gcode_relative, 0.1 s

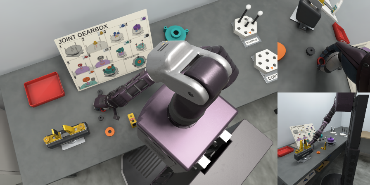R 378 47 12, 0 0 -100, 81 58 0, 23, tips 12 19 104, 20 55 105, 5 56 105, -8 34 53, -17 33 48. Base. Camera 25 157 1207, 22 -23 -95, -73 -69 0

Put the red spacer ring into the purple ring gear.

G91 G1 X0.1 Y0.0 Z3.1 A0.0 B0.0 C0.0 S8.6
M100 (thumb) 0.0 -1.1 0.4
